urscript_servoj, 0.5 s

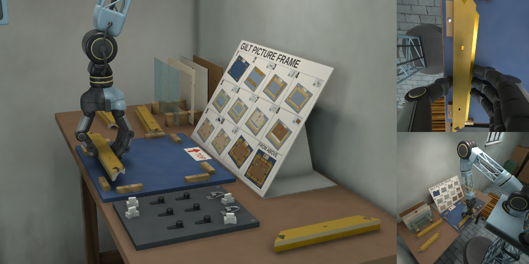R joints 2 64 2 138 7 -22 -3, 400 2 48, 0 0 -100, 100 -8 0, 36, tips 0 -31 175, 30 29 178, 0 29 178, -30 29 178. Torso joints 820. Base. Camera 26 -1308 538, 42 85 -31, 90 -45 0
servoj([0.0390, 1.1132, 0.0429, 2.4012, 0.1162, -0.3768, -0.0507])
rq_move(194)
set_thumb([0.000, -0.031, 0.175])
set_index([0.030, 0.029, 0.178])
set_middle([0.000, 0.029, 0.178])
set_ring([-0.030, 0.029, 0.178])
set_torso([0.820])
set_base([0.000, 0.000, 0.0000])

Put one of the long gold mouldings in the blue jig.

servoj([0.0345, 1.1139, 0.0428, 2.4015, 0.1183, -0.3773, -0.0513])
rq_move(219)
set_thumb([0.000, -0.010, 0.168])
set_index([0.030, 0.017, 0.175])
set_middle([0.000, 0.017, 0.175])
set_ring([-0.030, 0.017, 0.175])
set_base([0.000, 0.000, -0.0003])
